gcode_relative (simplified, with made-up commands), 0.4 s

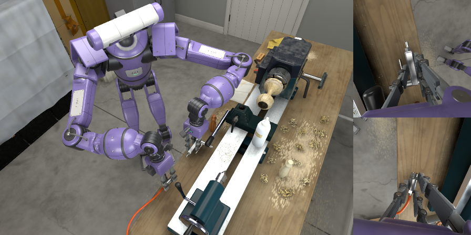R 652 18 65, 24 10 -97, 82 52 25, 20. L 511 189 55, 11 -10 -99, -78 -63 -2, 22. Camera 1079 -7 1050, -60 13 -79, 28 96 -6

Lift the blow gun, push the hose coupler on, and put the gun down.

T1 G91 G1 X-22.5 Y-5.5 Z31.1 A0.6 B-13.9 C2.7 S0.2
T2 G91 G1 X-15.4 Y-34.1 Z25.2 A-9.4 B1.0 C-3.2 S0.0
